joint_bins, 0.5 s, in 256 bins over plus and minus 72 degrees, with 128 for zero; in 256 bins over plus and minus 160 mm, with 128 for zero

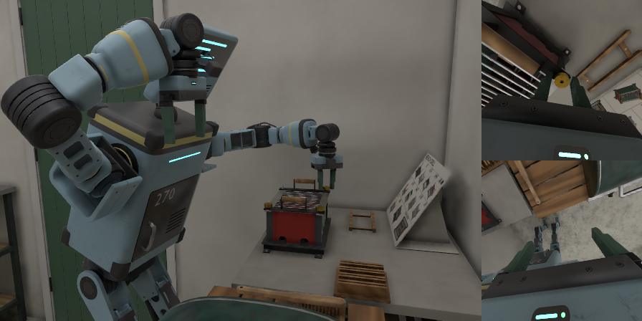R joints 160 54 -90 110 -47 115 -114, 325 -266 442, 0 0 -100, 0 -100 0, 110. L joints 110 74 -83 93 90 -96 145, 467 495 162, 0 0 -100, 81 59 0, 36. Torso joints 450. Base. Camera 772 -968 532, -41 90 -18, 91 41 -2

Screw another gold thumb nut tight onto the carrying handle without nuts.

128 128 128 128 128 128 128 255 131 128 124 128 129 129 142 0 128 128 128 128
